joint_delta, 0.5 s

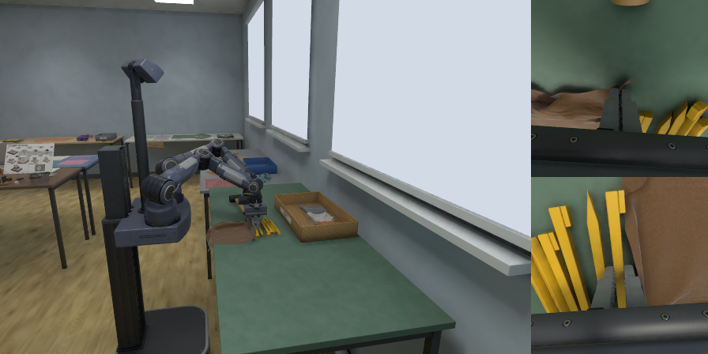R joints -56 95 -78 88 -104 -68 63, 506 -59 21, 0 0 -100, -100 0 0, 11. L joints 26 67 44 92 -56 52 -46, 485 77 21, -9 -34 -94, 99 1 -10, 2. Torso joints 594. Base. Camera 260 -1587 688, 19 95 -25, 98 -19 0

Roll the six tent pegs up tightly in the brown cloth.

R501501501500501502499496 L500500500500500501500498 B500500500
